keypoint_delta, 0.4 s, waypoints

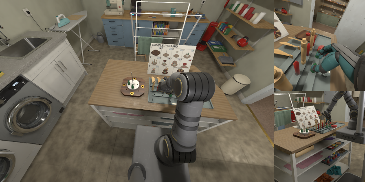R 300 620 435, 13 87 48, 96 0 -27, 34, tips 13 16 104, 20 63 106, 6 62 105. Base. Camera 709, 0 81 58, 100 0 0

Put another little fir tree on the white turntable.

R500514501495501500504501498t500500500
